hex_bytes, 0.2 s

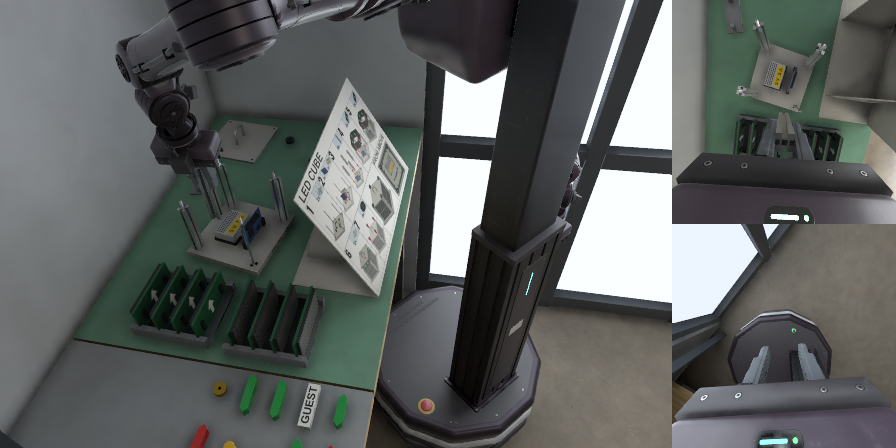R 480 1132 954, 0 100 0, 60 0 -80, 40. L -299 632 741, 3 98 20, 98 0 -17, 20. Base. Camera 1724, -6 72 69, 100 8 0

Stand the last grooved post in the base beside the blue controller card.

800800800800800800A288869587B77B97F49D4FFF800800800
